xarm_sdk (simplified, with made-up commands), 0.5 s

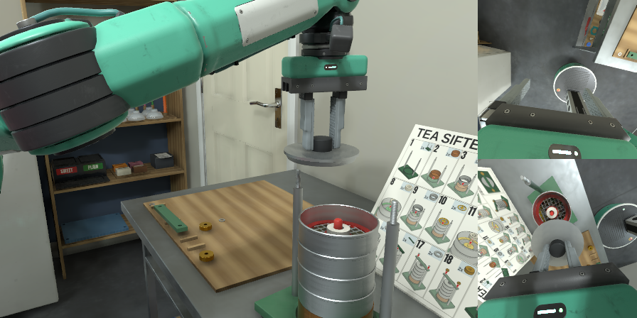R 562 -567 288, 1 1 -100, -94 34 0, 31. L 389 307 275, 0 0 -100, 0 -100 0, 110. Base. Camera 164 -1005 419, 49 83 -26, 86 -51 -2
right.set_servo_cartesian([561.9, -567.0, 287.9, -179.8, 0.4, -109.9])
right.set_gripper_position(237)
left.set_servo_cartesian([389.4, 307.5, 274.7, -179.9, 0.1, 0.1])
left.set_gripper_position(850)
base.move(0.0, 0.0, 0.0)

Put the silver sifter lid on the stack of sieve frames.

right.set_servo_cartesian([547.3, -623.7, 248.3, -179.9, 0.3, -111.1])
right.set_gripper_position(0)
left.set_servo_cartesian([389.4, 307.4, 274.8, -180.0, 0.1, 0.1])
base.move(0.0, -0.1, 0.0)
